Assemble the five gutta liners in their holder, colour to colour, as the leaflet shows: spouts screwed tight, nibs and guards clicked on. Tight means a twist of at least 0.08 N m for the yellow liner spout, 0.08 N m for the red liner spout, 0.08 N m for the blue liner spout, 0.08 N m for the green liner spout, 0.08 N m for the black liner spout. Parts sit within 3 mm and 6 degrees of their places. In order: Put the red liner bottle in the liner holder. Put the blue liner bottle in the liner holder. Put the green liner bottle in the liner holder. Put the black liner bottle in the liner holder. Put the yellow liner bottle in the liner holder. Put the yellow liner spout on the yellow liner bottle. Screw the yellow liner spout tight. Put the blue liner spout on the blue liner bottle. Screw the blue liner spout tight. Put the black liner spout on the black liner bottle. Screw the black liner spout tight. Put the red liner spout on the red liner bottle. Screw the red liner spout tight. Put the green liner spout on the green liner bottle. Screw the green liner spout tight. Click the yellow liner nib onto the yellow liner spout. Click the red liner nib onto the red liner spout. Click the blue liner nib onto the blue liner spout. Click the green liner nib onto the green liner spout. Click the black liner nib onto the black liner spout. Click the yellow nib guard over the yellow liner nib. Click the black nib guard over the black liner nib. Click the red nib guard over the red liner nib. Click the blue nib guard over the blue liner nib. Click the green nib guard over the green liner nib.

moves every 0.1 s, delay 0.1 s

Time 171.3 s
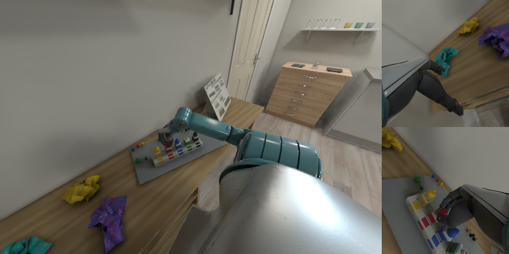C537 R471620369501600500426501567017t515530624i524562625m506564625e558587337 L415614227505600497587494450096t515512623i521394624m504394625e458616174 E440538

R500502499500559500500
R499501499501557499500t500513497i499496499
R498500500501544499500t500514496e440527473
R497499501501528500500i499495499e439534451
R500500498500517500500e442530441
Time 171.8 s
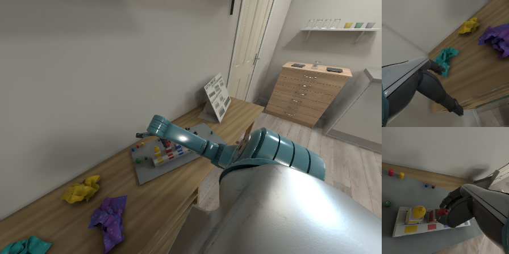C537 R471620369500600500513500599018t515530624i523562625m505563625e533601328 L415614227505600497587494450096t515512623i521394624m504394625e458616174 E440538

R502502497500509498500t501513496i500496499m501491497e463516460
hold
R501501500500501499500t500512497i500497499m500492497
Rt500511497
Rt500510497i499498499m499493497
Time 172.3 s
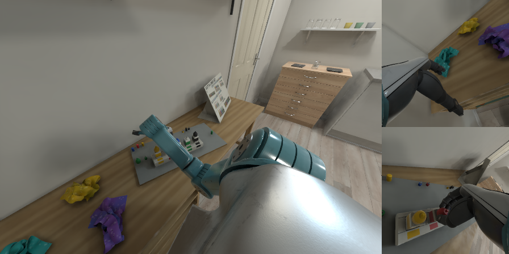C537 R471620369500600500528500596018t515530624i524562625m507564625e517609312 L415613227505600497587494450096t515512623i521394624m504394625e458616174 E440538

R500501500500499500500t500504499i500499500m500497499
R500501500500498500500t501500500i500500501m501500500e498502495
R500501500500496500500t500499500i500501500m501501500e497502492
R500500499500494500500t500499500i500502500m501502500e499503493
R501500500500479500500t499498500i500502500m500502500
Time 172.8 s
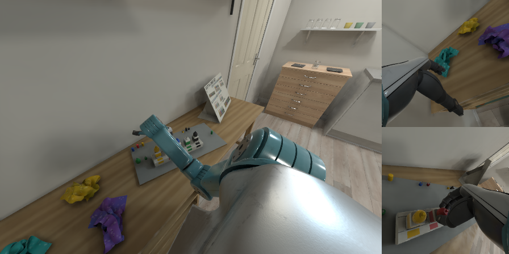C537 R471620369500600500527500596020t516529624i524563626m506564625e516610311 L415613227505600497587494450096t515512623i521394624m504394625e458616174 E440538

R501501500500460500500t500496500i500504500m500504500
R501499501500448500500t500495500i500505500m500505500e548500512
R501499501500444500500t500497500m500503500
R501499501500443501500
R501499500500443501500
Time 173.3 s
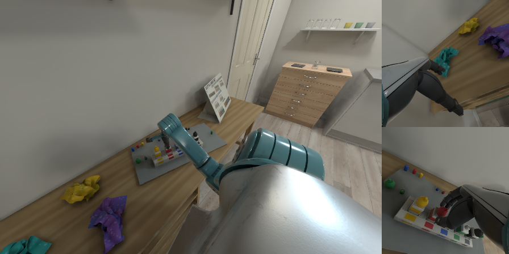C537 R471620369501600500458501591030t515524624i524568625m507570625e533610314 L415614227505600497587494450096t515512623i521394624m504394625e458616174 E440538

R501499500499443501500
R500499501499443501500
R500499502499444501500
R500498502500444501500e496474532
R500498502500443501500
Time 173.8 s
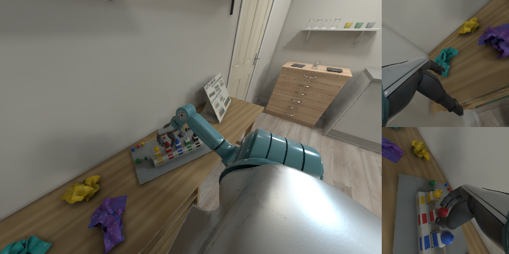C537 R471620369501600500401501512031t515524624i524569625m507570625e546599329 L415614227505600497587494450096t515512623i521394624m504394625e458616174 E440538

R499499501499443500500
R500499501499444500500
R499499501500444500500t500502500i499499500m500499500e467465527
R500499501500460501500t500507500i499493500m500493500e478469521
R501499502500483500500t500511500i500489500m500489500
